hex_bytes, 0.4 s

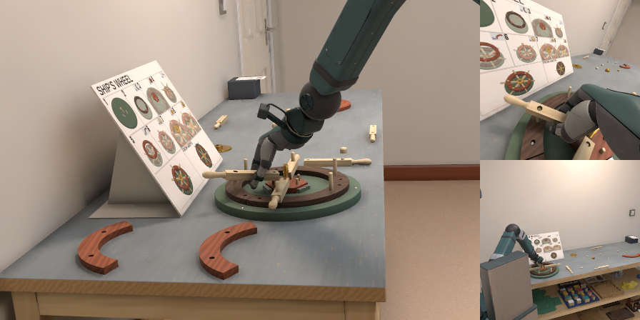R 1 372 1256, -49 87 -7, -14 0 99, 0, tips 15 35 123, 16 56 124, 7 45 62. Base. Camera 417, -2 25 97, 100 7 0

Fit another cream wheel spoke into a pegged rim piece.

800800800800800800D6B7FB75480A7F28A38148007EE82A800800800
